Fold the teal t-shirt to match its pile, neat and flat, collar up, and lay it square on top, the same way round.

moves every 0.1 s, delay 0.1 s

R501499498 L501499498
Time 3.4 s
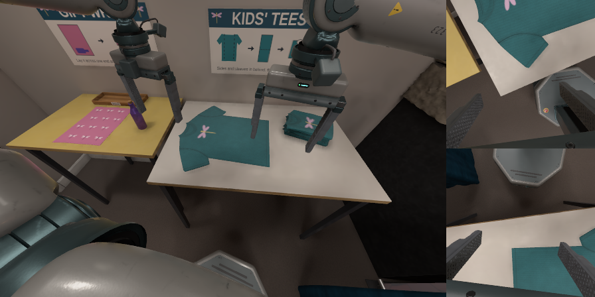C547 R538568320500600500407500536128e617516294 L451568349500600500593500464128e376491310 E521547

R501497498 L501497498
R500491498e500493501 L501491499e502492502
R500483499e500485501 L500482499e501483502
R500474499e500476501 L500473499e501474502
R501467499e500471500 L500466498e502469501
R501465498e499469500 L501464498e502468500
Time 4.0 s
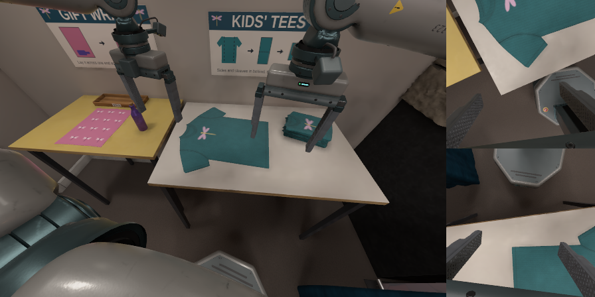C547 R538568320500600500407500536128e617516294 L451568349500600500593500464128e376491309 E521547

R501465498e499470500 L501465498e502469500
R501469498e500472500 L501469498e502471501
R500471499e500473500 L501471499e502472502
R500472499e500474501 L500472499e502473502
R500473499e500474501 L500473499e502473502
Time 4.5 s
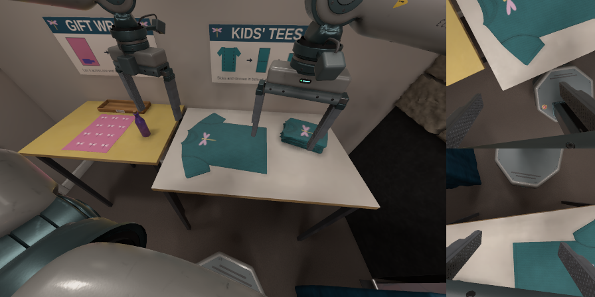C547 R538567320500600500407500536128e617515294 L451566349500600500593500464128e376490309 E521547

R501474498e500475501 L500473498e501473502
R501478498e501477501 L501477498e501474504
R501485498e501484501 L501484498e501481504
hold
hold
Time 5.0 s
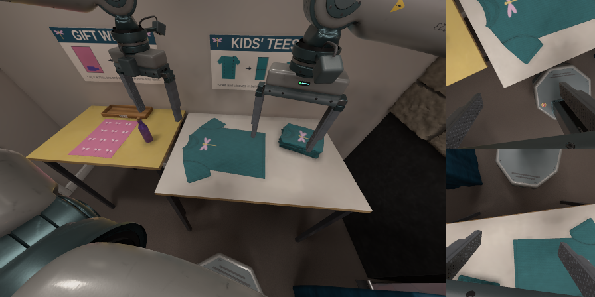C547 R538568320500600500407500536128e617515294 L451568349500600500593500464128e376490309 E521547

hold
hold
hold
B501500501
B507499503
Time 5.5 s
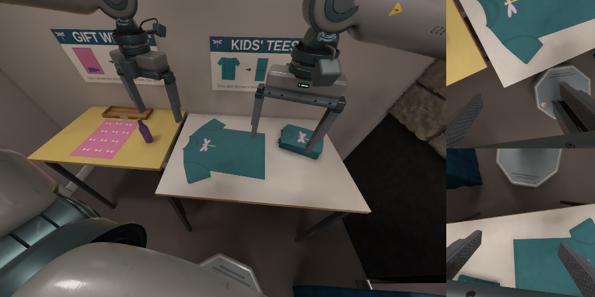C547 R538568320500600500407500536128e617516294 L451568349500600500593500464128e376491309 E521547

L501499499 B516498508
B527498513
B537497518
B546497521
B551496524
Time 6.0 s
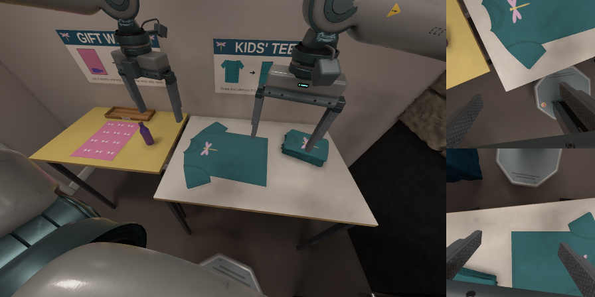C547 R538568321500600500407500536128e617516292 L451568350500600500593500464128e377491310 E521547

B554496526
B555496527
B555496527
B551497525
B546497523
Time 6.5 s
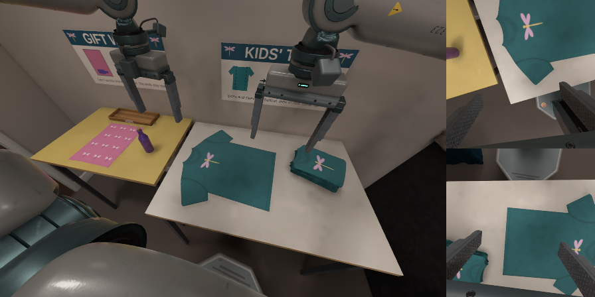C547 R538568320500600500407500536128e617516291 L451568349500600500593500464128e376491308 E521547

B539497519
B531497515
B521498510
B510499505
hold
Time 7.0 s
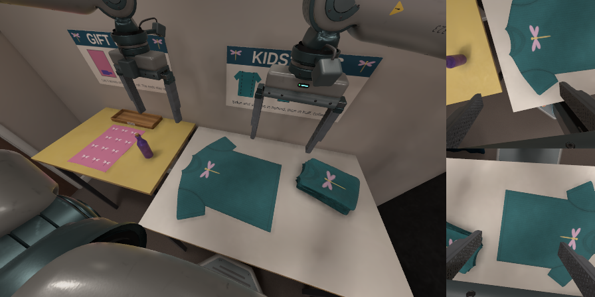C547 R538568319500600499407500536128e617515292 L451568349500600500593500464128e375491308 E521547

hold
hold
hold
hold
hold
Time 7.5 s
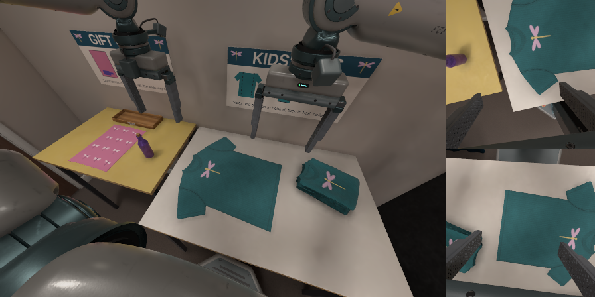C547 R538568320500600500407500536128e618516295 L451568349500600500593500464128e377491310 E521547

hold
hold
hold
hold
hold
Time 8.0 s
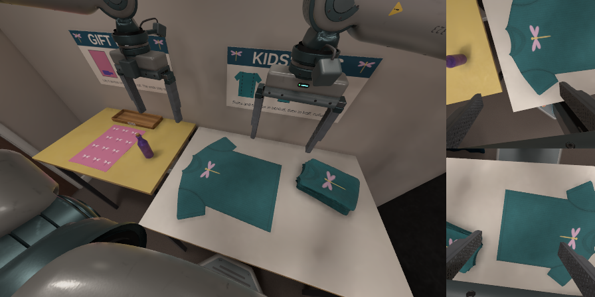C547 R538568320500600500407500536128e618516294 L451568349500600500593500464128e376491310 E521547

E499500
E486507
E461519
E436531
E427536
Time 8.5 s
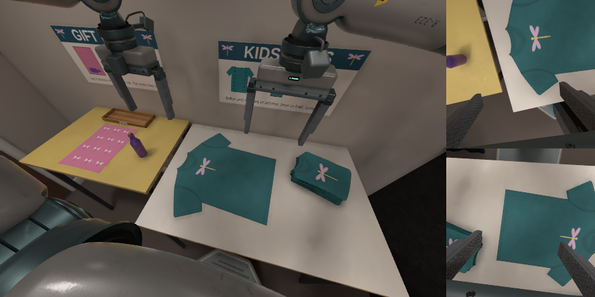C549 R531568323500600500404500529128e612515304 L442567346500600500596500471128e371490300 E517549

E442528
hold
hold
hold
hold
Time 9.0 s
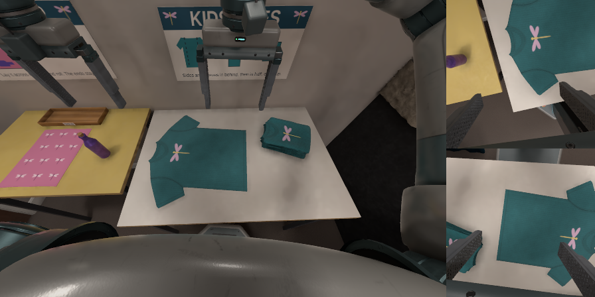C556 R508566329500600500400500506128e592513330 L417565330500600500600500494128e358488269 E503556

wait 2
R507502500500504500500
R512505502500508500500
R519509504500513500500
R523511505500516500500
R527513506500519500500
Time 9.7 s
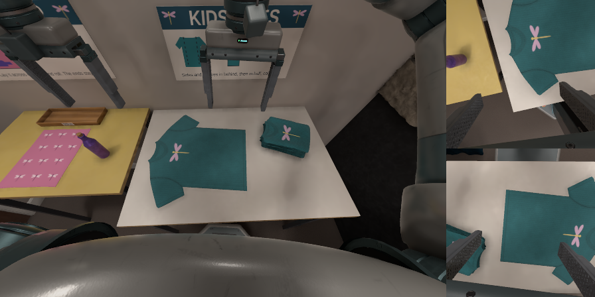C556 R511567330500600500401500512128e594514329 L416565330500600500600500495128e358488269 E503556

R529515507500521500500
R531516508500522500500
R532517509501523500500
R533517508500524500500
R533517508500524500500e530509487
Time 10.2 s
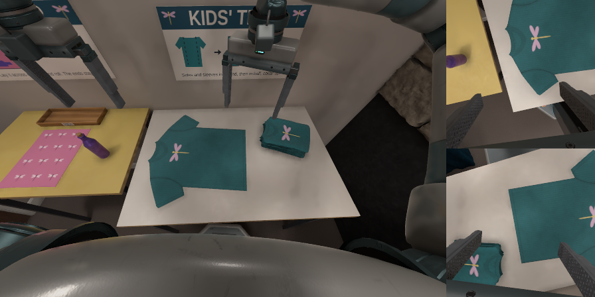C556 R522573333500600500408500540128e605517326 L416565330500600500600500495128e358488269 E503556

R532516508500523500500
R531516508500522500500
R529514507501521500500
R527514507501520500500
R524512506501517500500
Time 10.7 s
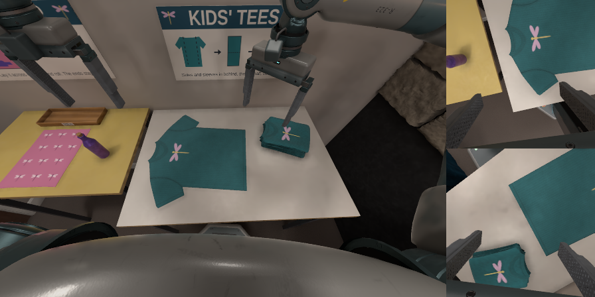C556 R534580337500600500426500567128e617521321 L416565330500600500600500495128e358488269 E503556

R520510505500514500500
R514506503500509500500
R508503501500505500500
hold
hold
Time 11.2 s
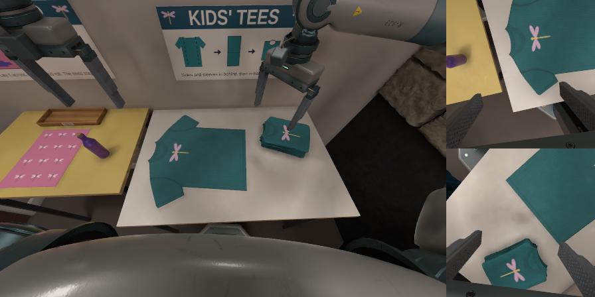C556 R541584339500600500439500579128e623524317 L416565330500600500600500495128e357488269 E503556

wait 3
R501498498
hold
R501498497
hold
hold
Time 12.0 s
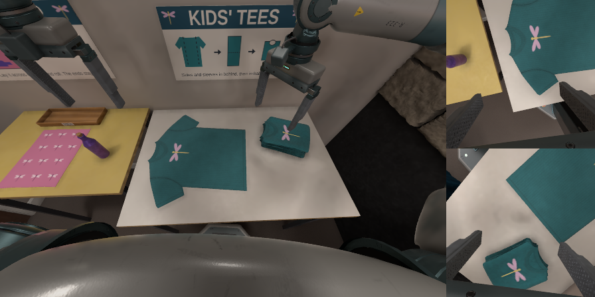C556 R542584339500600500440500580128e623524317 L416565330500600500600500495128e358488269 E503556

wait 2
L500499498
L498499498
L496499498
L492500497501500500500e498501496
L489500497e496502493
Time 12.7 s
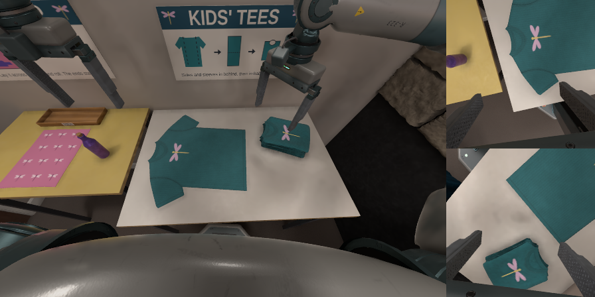C556 R542584339500600500440500580128e623524317 L415565330500600500600500495128e357488268 E503556

L486501496501501500500e494503490
L483501495501501500500e492506488
L480503494501501500500e491508486
L478504494502501500500e490509483
L477505492502502500500e489511482
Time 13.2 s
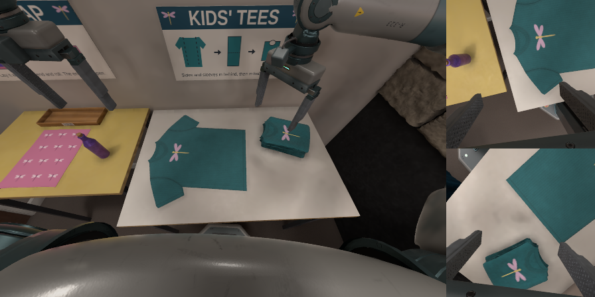C556 R542584339500600500440500580128e624524317 L410566329500600501600500494128e354490264 E503556

L475506492502502500500e488513480
L475508490501503499500e487515480
L474510490501503499500e486518480
L474512489501504498500e486520480
L475515488501505498500e486523480
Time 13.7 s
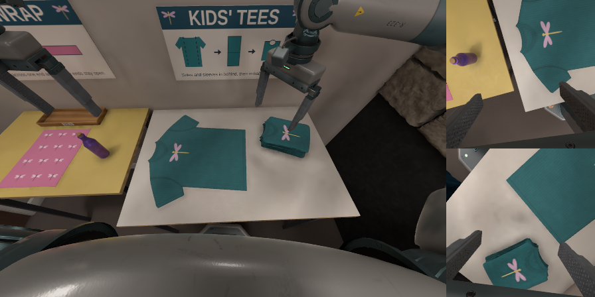C556 R542584339500600500440500580128e624524317 L399569326502600503600498491128e348497255 E503556

L477517488501506498500e486525480
L479520488501507498500e486528482
L482522489501508498500e487529485
L485524489501509497500e487533487
L489526490500510497500e487534490
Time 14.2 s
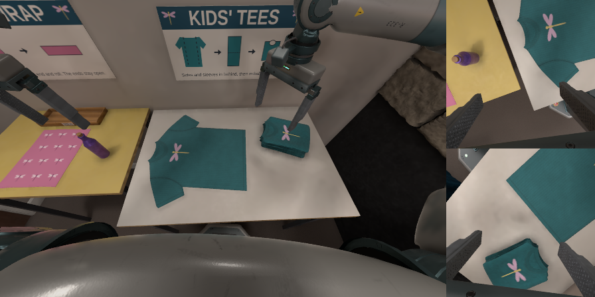C556 R542584339500600500440500580128e624524317 L390577322506600504598495482128e342508246 E503556

L492528491500512497500e488537494
L496530492500513497500e489538497
L500531494501515497500e490540500
L504531496501516497500e491541504
R501499499 L508530498501517497500e492541508
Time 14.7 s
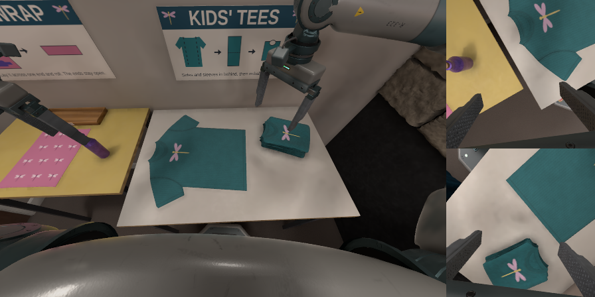C556 R542584339500600500440500580128e624524317 L387588319512599504594490466128e337523242 E503556

L511530500501518497500e494543514
L515529502501519497500e495542517
L518528504502520498500e497540521
L521526505502521498500e498536524
L522524507502522499500
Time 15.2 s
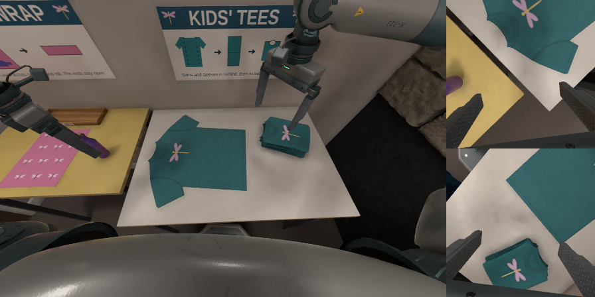C556 R542584339500600500440500580128e624524317 L391601320518598501581486444128e335538246 E503556

L523521507502523500500
L524519508503523500500e503527531
Re499499500 L524517509503522501500e505522531
L523515509503522502500e506517533
L523513510503523503500e506514534
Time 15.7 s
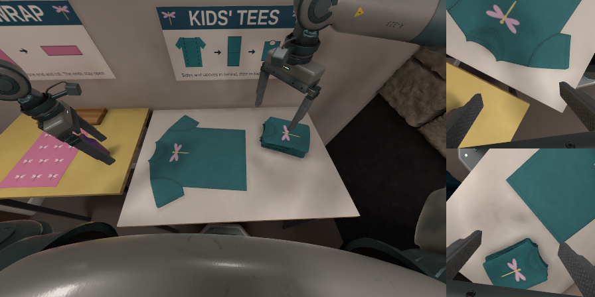C556 R542584339500600500440500580128e624524317 L399610323518598499560488421128e335550256 E503556

L523511510503524503500e508509536
L521509510503522503500e510506535
L519507509503520504500e509503532
L517505508503519504500e509503529
L515504508503518505500e509499529
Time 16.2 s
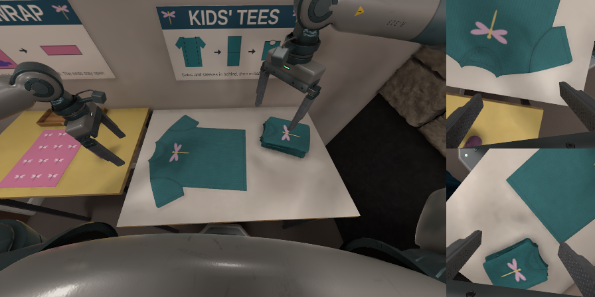C556 R542584339500600500440500580128e624523317 L408615327514599497533493406128e338553269 E503556

L513503507502517505500e509499527
L511502507502516505500e509495526
L510500507502515505500e508495523
L508500506502513504500e508494520
L507499505502512504500e507496517
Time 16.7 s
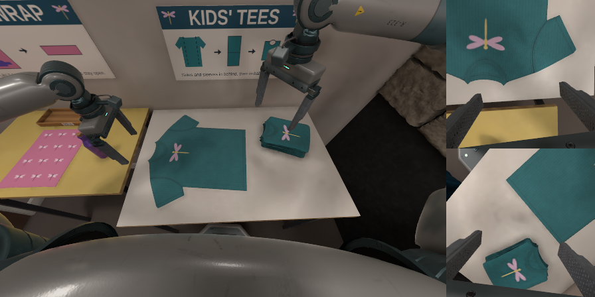C556 R542583339500600500440500580128e624523317 L412616331506600498510497401128e342552279 E503556

L506499504502510504500e506496515
L505499503501508503500e505495513
L504499502501506503500
L503499502501505502500
L502498501
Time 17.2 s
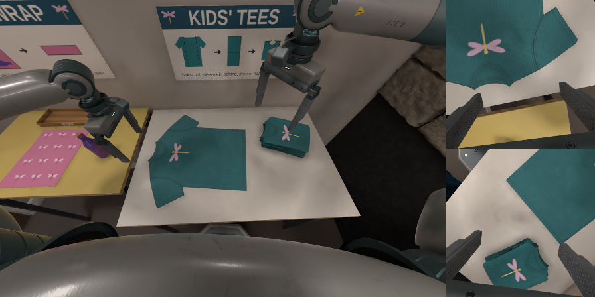C556 R542583339500600500440500580128e623523317 L415617333501600499496499400128e344550284 E503556

L501499500
hold
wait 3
L502498498
hold
hold
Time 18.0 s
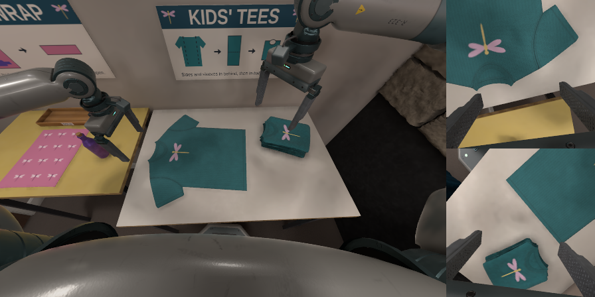C556 R542583339500600500440500580128e623523317 L415616333500600500494500400128e344550285 E503556

hold
R501501499500500500495 L501500499500501500495
R499508497500502500500 L501504499
R497517496500505500494 L501509499500500500494
R495526494500507500500 L501514499
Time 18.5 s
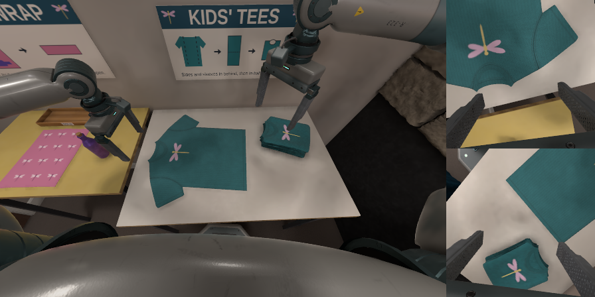C556 R541584339500600500440500580117e623523317 L415617333500600500493500400116e344550286 E503556

R494532493500509500492 L501517499500500500492
R493537492500510500500 L501520499
R493540491500511500492e495518508 L501523499500500500492
R492544490500512500500 L500525499
R491546490500513500491 L501526499500500500491
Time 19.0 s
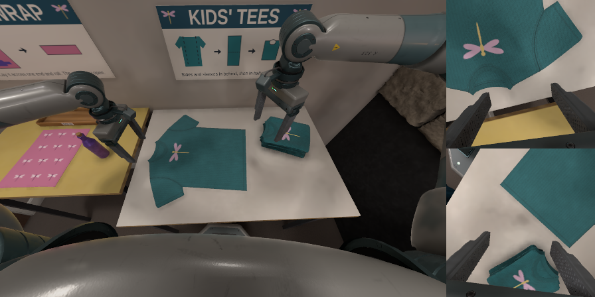C556 R539599336500600500451500587101e622530320 L415625333500600500493500400101e345553286 E503556

R490549489500513501500 L500527498
R490550490500514501490 L501528499501500500490
R490552489501514501500 L501529499
R490552489501514500491 L501530499501500500491
R490552489500514500500e488534508 L501529499e502509503
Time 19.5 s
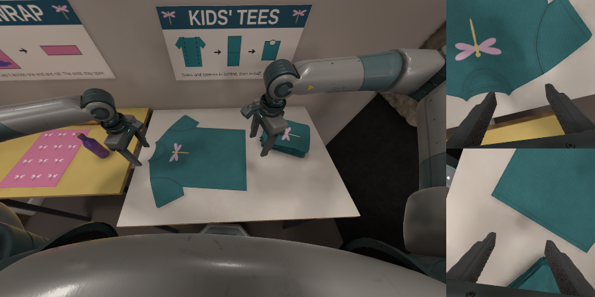C556 R534619333500600500469500595073e619541323 L415637333500600500493500400073e345557286 E503556

R490552490500514500492e488534507 L500529499500500501492e504510506
R490551490500514501500 L501528499e504508507
R491550489500513500492 L501528498500500500492
R491547490501513500500 L501526499
R491544490501512500494 L501525499500500500494
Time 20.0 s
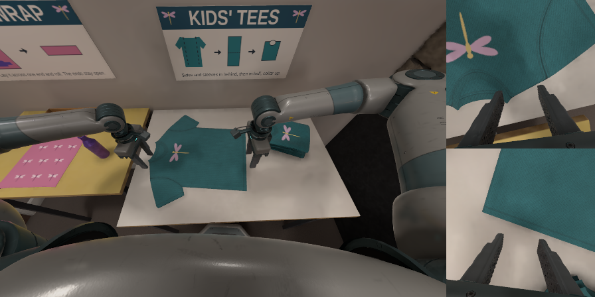C556 R530640329500600500488500599057e614556326 L415649333500600500493500400057e346561288 E503556

R492541491501511501500 L501523499
R493538492500511501495 L501521499500500500495
R494534493500509501500 L501519499
R495529494500508500500 L501515499
R496519495 L501510499
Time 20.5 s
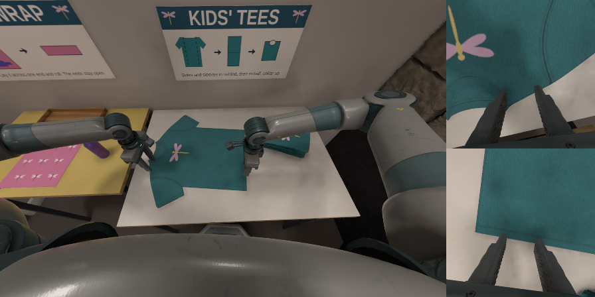C556 R527657326500600500503500600046e610569326 L415659333500600499493499400046e347565289 E503556

hold
hold
R501500499
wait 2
R501501499 L501501498
R501504499 L501504498
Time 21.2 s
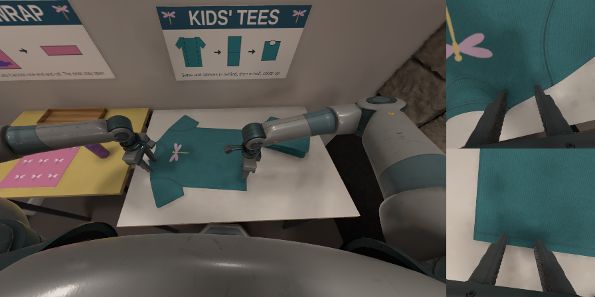C556 R526660325500600500506500600046e608573326 L415661333500600500493500400046e348566289 E503556

R501507498e499502500 L501506498
R500509498 L501508498
R500509498 L502508497
R500509497 L502509497
R500509497 L502508497
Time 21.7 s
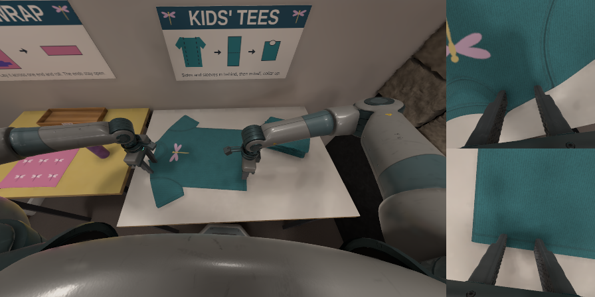C556 R526663325500600500506500600046e608575326 L415663332500600500493500400046e348567289 E503556

R500508498 L502507498
hold
hold
hold
hold
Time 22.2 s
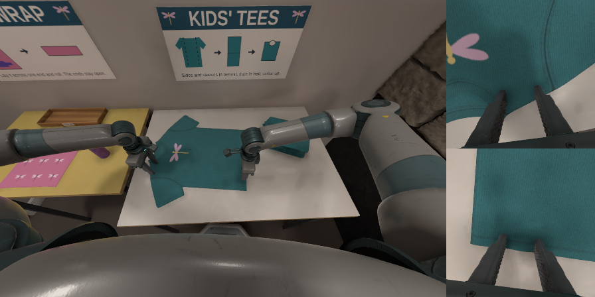C556 R526665325500600500506500600046e607576326 L416665333500600500493500400046e348568290 E503556

R501503499500501501494 L501502498500500500494
R501502499500501501490 L501502498500500500490
R501502499
R501502499500500500494 L501502498500500501494
hold
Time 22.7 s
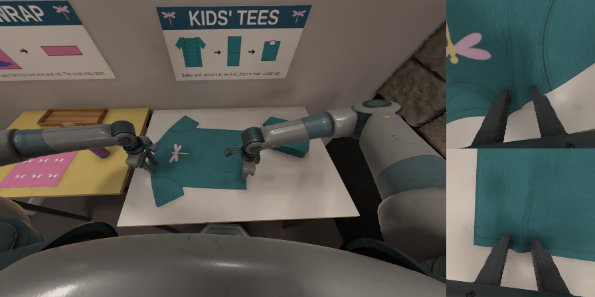C556 R526665325500600500507500600031e608576326 L416665333501600500494500400030e348568290 E503556

R501502499500500500494 L501502498499500500495
L500502498499500500500
R501502499500500500495 L500502499499500500494
hold
R501502499500500500495 L500502499500500500495
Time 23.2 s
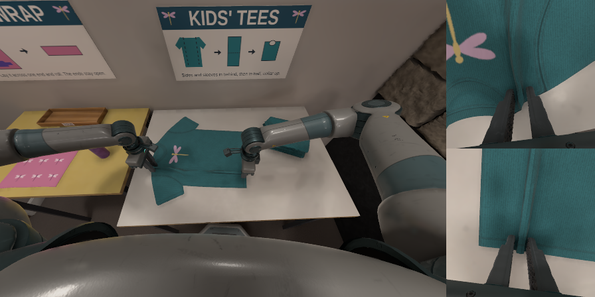C556 R526665325500600500507500600020e608576326 L416665333500600500494500400020e349568290 E503556

hold
R501502499500500500494 L500502498500500500495
hold
R501502499500500500497 L501502498500501501497
hold
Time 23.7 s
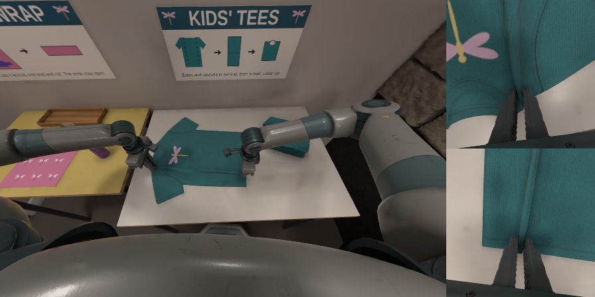C556 R526665325500600500507500600006e608576326 L416665333501600500494500400007e348568290 E503556

L501502498500500501497
hold
L500502498499500500504
hold
hold
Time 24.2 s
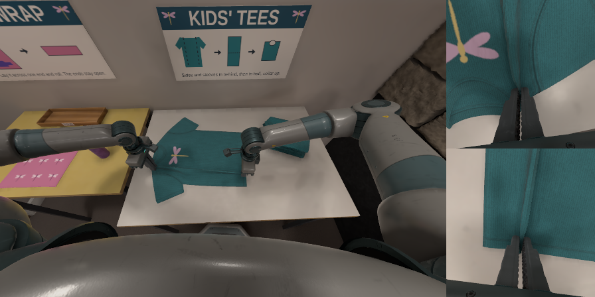C556 R526665325500600500507500600006e608576326 L416665332500600500493500400006e349568290 E503556

L500502499500500500497
hold
hold
R501499499 L501499499500500500504
hold
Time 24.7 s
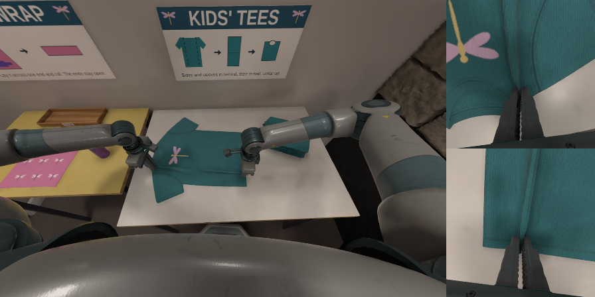C556 R525665325500600500507500600006e607576326 L416665333501600500493500400005e348568290 E503556

hold
hold
hold
R500500500500500500495 L500500499500500500495
hold
hold
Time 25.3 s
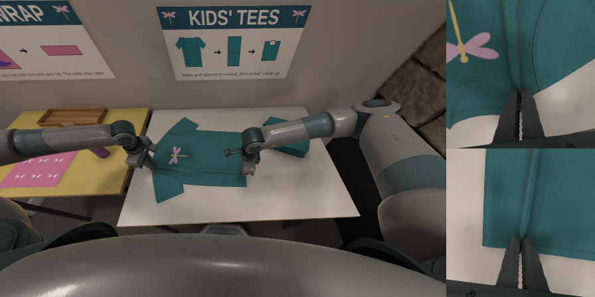C556 R526665325500600500507500600006e608576326 L416665332501600500493500400003e348568289 E503556

R501500499
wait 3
R501497501 L500496501500500501500
R501493504 L500492503
R502487508 L501486507
R502484510 L501483509
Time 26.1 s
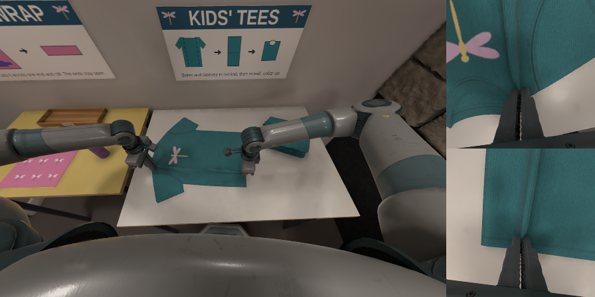C556 R526664325500600500507500600003e608575326 L416664333500600500493500400003e348568289 E503556

R502481512 L501479512
R502479514 L501478514
R503476517 L502476517
R503474519 L501474519
R504473520 L502472521
